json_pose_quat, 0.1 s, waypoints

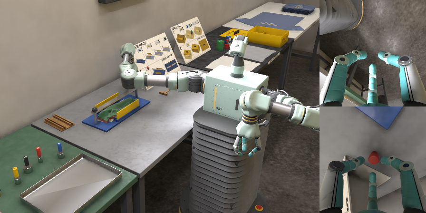R -28 -718 877, -16 0 -99, 3 -100 0, 42, tips 0 -29 146, 25 15 147, -25 14 146. L 405 221 971, 0 0 -100, 0 100 0, 31, tips 0 23 147, 20 -12 147, -21 -12 146. Base. Camera 1580 599 1822, -73 -50 -48, -57 82 0
{"right": {"position": [-0.028, -0.718, 0.877], "rotation": [0.001, -0.997, -0.015, 0.079], "gripper": 0.042, "thumb": [0.000, -0.029, 0.146], "index": [0.025, 0.015, 0.147], "middle": [-0.025, 0.014, 0.146]}, "left": {"position": [0.405, 0.221, 0.971], "rotation": [0.000, -0.002, 1.000, 0.002], "gripper": 0.031, "thumb": [0.000, 0.023, 0.147], "index": [0.020, -0.012, 0.147], "middle": [-0.021, -0.012, 0.146]}, "base": [0.000, 0.000, 0.000]}

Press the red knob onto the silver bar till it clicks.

{"right": {"position": [-0.028, -0.718, 0.863], "rotation": [0.001, -0.997, -0.010, 0.079], "middle": [-0.026, 0.015, 0.146]}, "left": {"position": [0.405, 0.220, 0.971], "rotation": [0.000, -0.002, 1.000, 0.001], "gripper": 0.032, "middle": [-0.021, -0.012, 0.147]}, "base": [0.000, 0.000, -0.001]}
